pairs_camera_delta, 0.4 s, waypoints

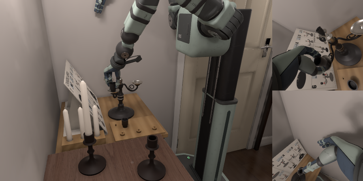R -195 -427 982, -25 97 -2, -36 -7 93, 81, tips 13 -10 103, 18 89 104, 3 90 105, -11 90 102. L -104 -26 892, 2 92 38, 73 25 -64, 34, tips 11 -17 104, 20 -63 106, 5 -65 105, -9 -36 47. Base. Camera 515, -1 -93 -38

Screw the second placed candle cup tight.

R: position x=-1 y=+0 z=+1 rotation rx=+0.0 ry=+0.0 rz=+0.0 | L: position x=-2 y=+0 z=+0 rotation rx=-0.4 ry=-41.3 rz=-16.9 grip=-9 thumb thumb_x=+1 thumb_y=-4 thumb_z=+0 index index_x=+0 index_y=+6 index_z=+0 middle middle_x=+0 middle_y=+3 middle_z=+0 ring ring_x=+0 ring_y=+3 ring_z=+9 | base forward=+0 left=+0 turn_left=+0.0
